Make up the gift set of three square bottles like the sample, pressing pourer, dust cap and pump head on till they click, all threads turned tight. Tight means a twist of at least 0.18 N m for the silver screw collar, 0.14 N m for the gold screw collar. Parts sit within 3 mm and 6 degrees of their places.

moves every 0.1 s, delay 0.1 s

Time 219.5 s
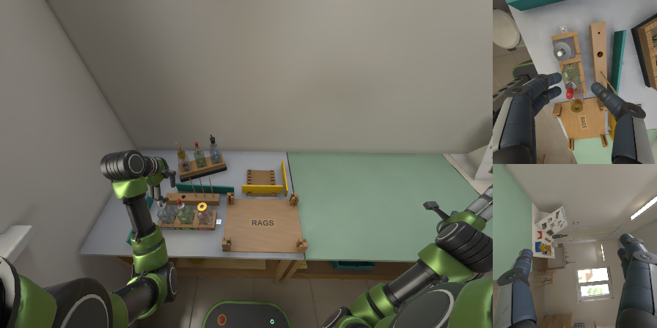C548 R658612317580496559497400498126t500425646i512574647m488574647e563656247 L426645350501600500529500596043t500532646i512472646m488472646e437652274

L459523556500489500500t500498500
L460527555501489501500
L460529554501489501500
L461531554501489501500
L461533553501490501500
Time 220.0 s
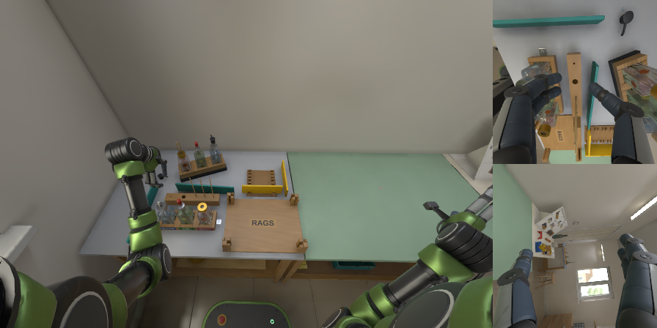C548 R658612317580496559497400498126t500425646i512574647m488574647e563656247 L410654371501600499515501599040t500529646i512472646m488472646e431646285

L462535553501490501500
L462537552502490501500
L464539551502490500500
L465541548501490500500
L469541543501491500500
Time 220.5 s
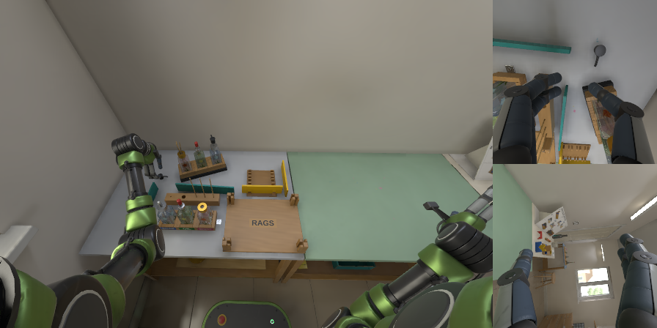C548 R659612317580496559497400498126t500425646i512574647m488574647e563656247 L396668392501600499501501600040t500529646i512472646m488472646e425639296

L473541537501493501500
L480536527502495501500
L487530517502496501500
L494520508
L498510503501499501500
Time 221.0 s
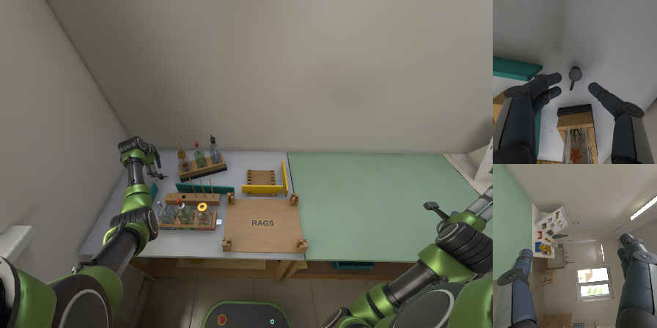C548 R659612317580496559497400498126t500425646i512574647m488574647e563656247 L387683404501600499493501600040t500529646i512472646m488472646e420629306

hold
hold
hold
L500500499
L500501499
L500507498
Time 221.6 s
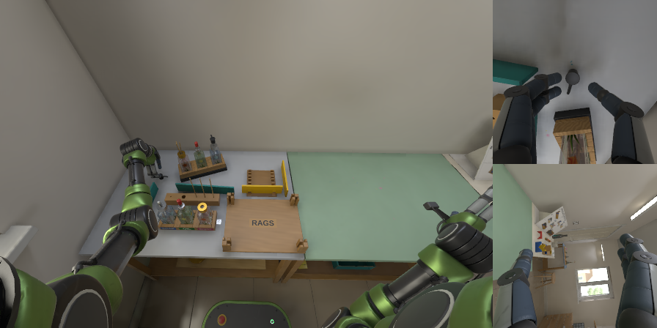C548 R659612317580496559497400498126t500425646i512574647m488574647e563656247 L387684405500600500493500600040t500529646i512472646m488472646e420629307

L500513498
L500518497
L500518498
L500517498
L500515499
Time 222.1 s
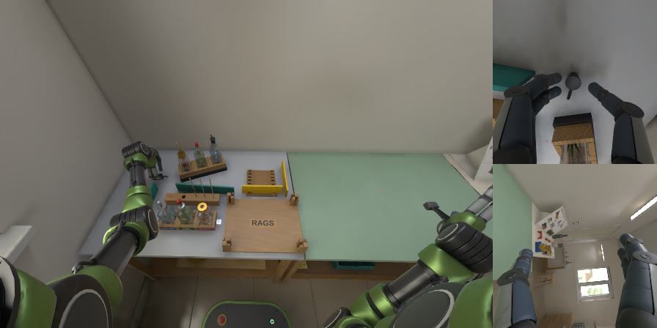C548 R659612317580496559497400498126t500425646i512574647m488574647e563656247 L387689404500600500493500600040t500529646i512472646m488472646e420629307

L500511499
hold
hold
hold
hold
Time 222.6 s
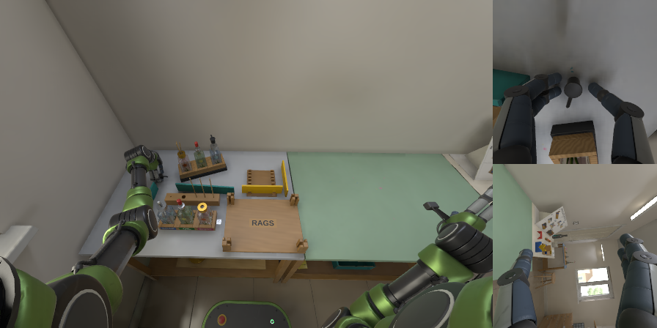C548 R659612317580496559497400498126t500425646i512574647m488574647e563656247 L386694404500600500493500600040t500529646i512472646m488472646e420628307

hold
L501499499
L501498499
hold
L501498499
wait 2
Lt500494500i500505500m500505500
hold
Lt500494500
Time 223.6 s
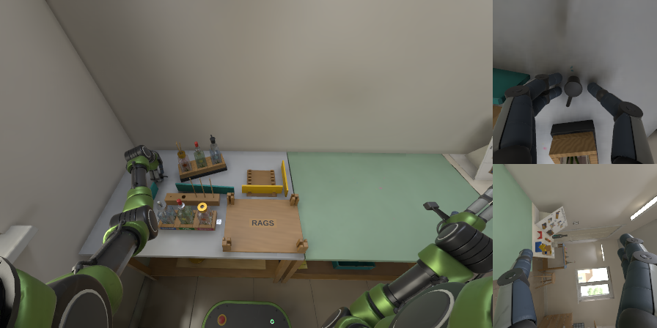C548 R659612317580496559497400498126t500425646i512574647m488574647e563656247 L387693404500600500493500600035t500526646i512475646m488474646e420629307

Lt500494500i500505500m500505500
Lt500494500m500505500
Lt500494500i500505500m500505500
Lt500494500i500505500m500505500
Lt500494500i500505500m500505500
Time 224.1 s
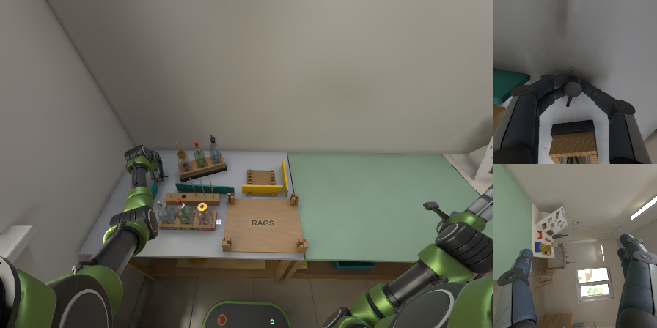C548 R659612317580496559497400498126t500425646i512574647m488574647e563656247 L387693404500600500493500600019t500517646i512481646m488481646e420629307

Lt500494500i500505500m500505500
Lt500498499i500501500m500501500
Lt500494497i500504498m500504498
Lt500489495i500508497m500507497
Lt500486494i500511496m500510496
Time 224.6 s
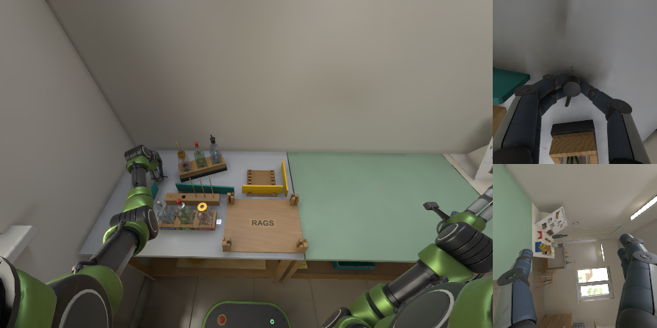C548 R659612317580496559497400498126t500425646i512574647m488574647e563656247 L387693404500600500493500600014t500514646i512483647m488484647e420629307

hold
L500497499t500488495i500511496
L500493499
L500492499
hold
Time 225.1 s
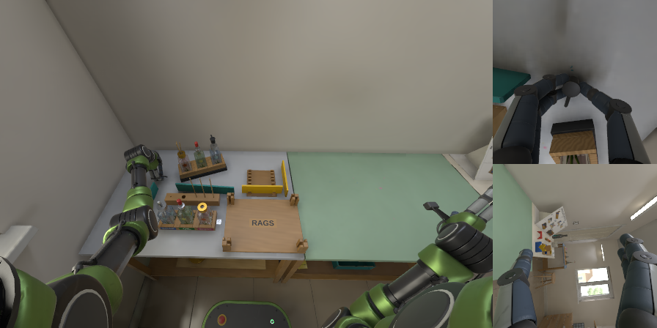C548 R659612317580496559497400498126t500425646i512574647m488574647e563656247 L387693404500600500493500600012t500513645i512483647m488484646e420629307

L501496499
hold
hold
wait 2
R500496499e500497500 L500496499e500495501
R500491499e500491500 L500490499e500490501
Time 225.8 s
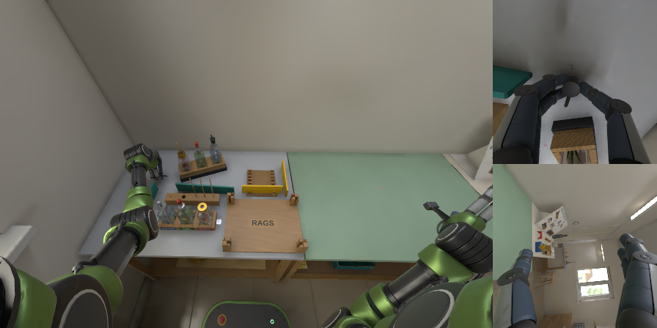C548 R659612317580496559497400498126t500425646i512574647m488574647e563656247 L387691404500600500493500600012t500513645i512483647m488484646e420629307

R500483499e500483500 L500482499e500482501
R500475499e501477501 L500475499e500475501
R500468498e503472503 L500468499e500472501
R500465498e505471504 L500464499e500470501
R500467499e504471503 L500465499e500470501
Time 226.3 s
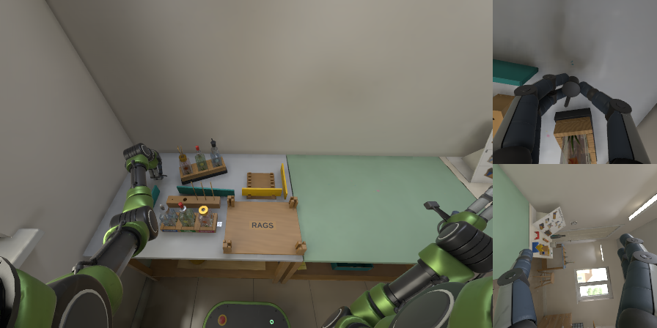C548 R658611317580496559497400498126t500425646i512574647m488574647e563657247 L387691405500600500493500600012t500513645i512483647m488484646e420630307

R501469499e502471502 L500468498e500470501
R501471499e501471501 L500470499e500470501
R500472499e500471500 L500472499e500470501
R500472499e500471500 L500471499e500470502
R500471499e500471500 L500471499e500470501
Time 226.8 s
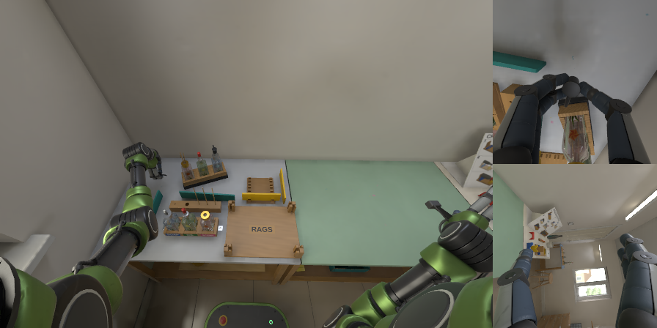C548 R659610317580496559497400498126t500425646i512574647m488574647e564657248 L387690404500600500493500600012t500513645i512483647m488484646e420630306

R500471499e500471500 L500470499e500470501
R500470499e501471501 L500470499e500470501
R500472498e500471500 L501471499e500470501
R500471498e500471500 L501470499e500470501
R500472498e499471500 L501471499e500470501
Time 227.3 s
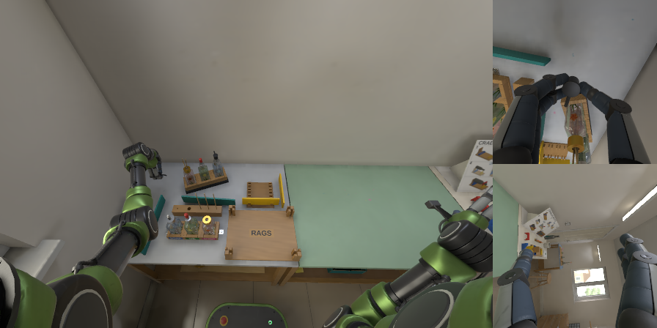C548 R658610317580496559497400498126t500425646i512574647m488574647e564656248 L387690404500600500493500600012t500513645i512483647m488484646e420629306

R500472499e499471500 L500471499e500470501
R501475499e497472498 L500475498e500469502
R501481499e496475497 L500481499e500473502
L500488499
L500494499
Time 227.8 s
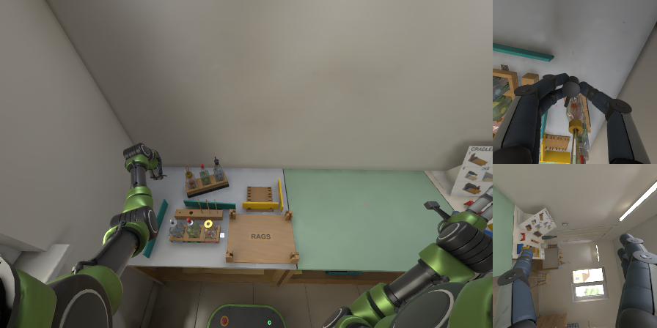C548 R659612317580496559497400498126t500425646i512574647m488574647e563657247 L387691404500600500493500600012t500513645i512483647m488484646e420630306

hold
hold
B499500500
Lt500489496i500512496 B493496500
B481488500
R501499496 B467479500
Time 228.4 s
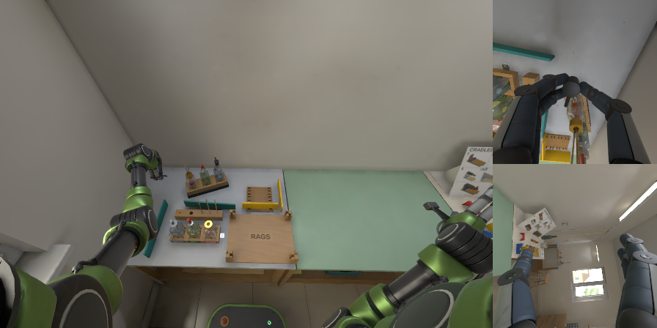C548 R659612317580496559497400498126t500425646i512574647m488574647e563656246 L387692404500600500493500600012t500513645i512483647m488484646e421629306

B457473500
B451470500
B450469499
B454471499
B463477500
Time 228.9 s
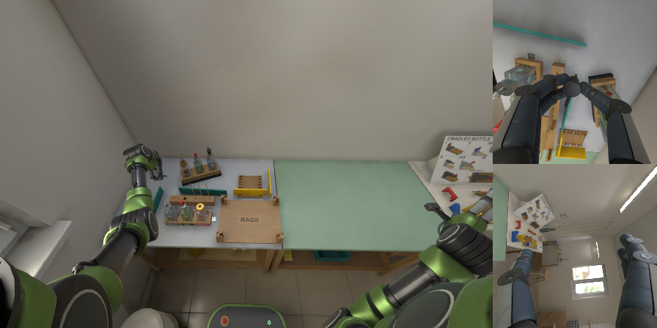C548 R658612317581496559497400497126t500425646i512574647m488574647e560656251 L386691405500600501493499600012t500513645i512483646m488485646e418630310

B475485501
B489493500
hold
hold
hold
